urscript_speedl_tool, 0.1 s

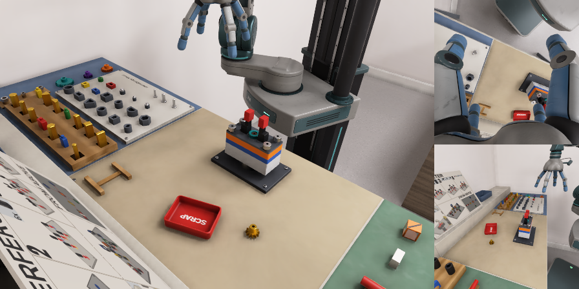R 4 297 858, 0 100 0, 45 0 -89, 160, tips 0 -93 158, 93 0 158, 0 93 158, -93 0 158. Base. Camera 537, 2 60 80, 100 -3 0

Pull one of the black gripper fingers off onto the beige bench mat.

speedl(in_tool([0.000, 0.000, 0.000, 0.00, 0.00, 0.00]), a=5)
rq_move(0)
set_thumb([0.000, 0.000, 0.000])
set_index([0.000, 0.000, 0.000])
set_middle([0.000, 0.000, 0.000])
set_ring([0.000, 0.000, 0.000])
set_base([0.040, 0.000, 0.00])
